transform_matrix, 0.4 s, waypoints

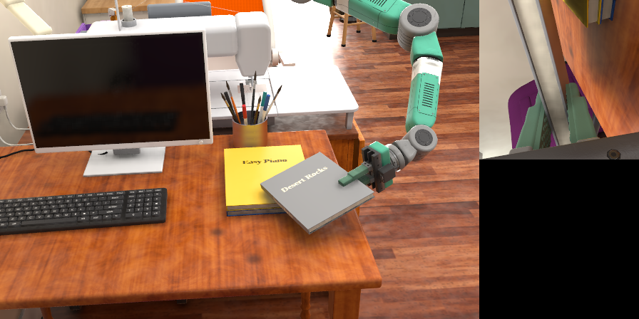R 585 13 852, 43 -87 -22, -9 21 -97, 16. Base. Camera 1714 -252 1582, -87 2 -50, 4 100 -4
matrix: -0.899 -0.087 0.430 0.585 -0.439 0.206 -0.875 0.013 -0.013 -0.975 -0.223 0.852; gripper: 0.016
base: 0.000 0.000 0.000

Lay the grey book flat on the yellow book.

matrix: -0.989 -0.021 0.146 0.489 -0.147 0.207 -0.967 -0.021 -0.010 -0.978 -0.207 0.853; gripper: 0.000
